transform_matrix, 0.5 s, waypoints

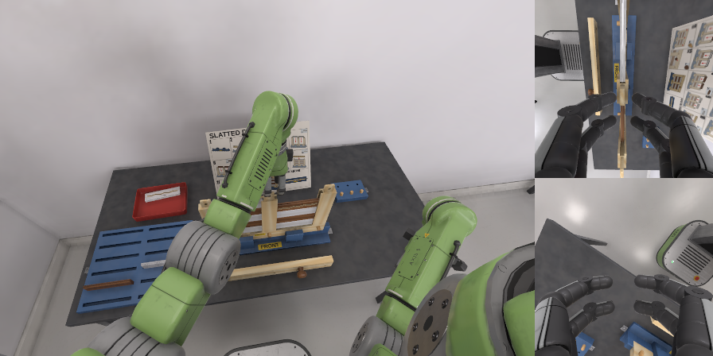R 300 -463 918, -5 -11 -99, -58 82 -6, 25, tips 18 -20 131, 18 20 131, -18 20 130, -18 -20 131. L 527 -89 1070, 0 1 -100, 100 -2 0, 20, tips 18 18 146, 18 -18 147, -18 -18 147, -18 18 147. Base. Head -9 52. Camera 108 -13 1643, 61 -9 -78, -15 -99 0
right matrix: -0.816 -0.575 -0.054 0.300 -0.568 0.816 -0.107 -0.463 0.106 -0.057 -0.993 0.918; gripper: 0.025; thumb: 0.018 -0.020 0.131; index: 0.018 0.020 0.131; middle: -0.018 0.020 0.130; ring: -0.018 -0.020 0.131
left matrix: 0.016 1.000 -0.001 0.527 1.000 -0.015 0.011 -0.089 0.011 -0.001 -1.000 1.070; gripper: 0.020; thumb: 0.018 0.018 0.146; index: 0.018 -0.018 0.147; middle: -0.018 -0.018 0.147; ring: -0.018 0.018 0.147
base: 0.000 0.000 0.000
head: -0.150 0.900

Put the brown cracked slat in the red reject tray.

right thumb: 0.018 -0.021 0.130; middle: -0.018 0.019 0.131
left matrix: -0.003 1.000 0.003 0.525 1.000 0.003 0.006 -0.198 0.006 0.003 -1.000 1.043; gripper: 0.019
